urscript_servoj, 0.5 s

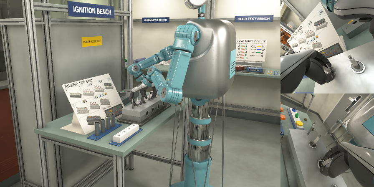R joints 65 -8 -94 49 88 -104 -148, 364 -20 107, 0 -1 -100, -88 -47 0, 22, tips 15 28 124, 24 66 125, 6 66 126. L joints 6 17 -42 118 -19 -96 66, 365 145 107, 0 0 -100, -90 -44 0, 22, tips 15 -28 124, 24 -65 125, 6 -65 125. Torso joints 450. Base. Camera -393 1513 572, 46 -85 -25, -88 -48 0
servoj([1.1386, -0.1331, -1.6396, 0.8535, 1.5431, -1.8226, -2.5804]) # right
rq_move(195) # right
set_thumb([0.015, 0.028, 0.124]) # right
set_index([0.024, 0.066, 0.125]) # right
set_middle([0.006, 0.066, 0.126]) # right
servoj([0.1120, 0.2987, -0.7393, 2.0617, -0.3390, -1.6713, 1.1606]) # left
rq_move(197) # left
set_thumb([0.015, -0.028, 0.124]) # left
set_index([0.024, -0.065, 0.125]) # left
set_middle([0.006, -0.065, 0.125]) # left
set_torso([0.450])
set_base([0.000, 0.000, 0.0000])

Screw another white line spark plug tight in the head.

servoj([1.1384, -0.1329, -1.6403, 0.8545, 1.5421, -1.8218, -2.5758]) # right
rq_move(227) # right
set_thumb([0.015, 0.034, 0.124]) # right
set_index([0.024, 0.058, 0.125]) # right
set_middle([0.006, 0.057, 0.126]) # right
servoj([0.1142, 0.2979, -0.7430, 2.0603, -0.3415, -1.6726, 1.1576]) # left
rq_move(222) # left
set_thumb([0.015, -0.034, 0.124]) # left
set_index([0.024, -0.061, 0.125]) # left
set_middle([0.006, -0.060, 0.125]) # left
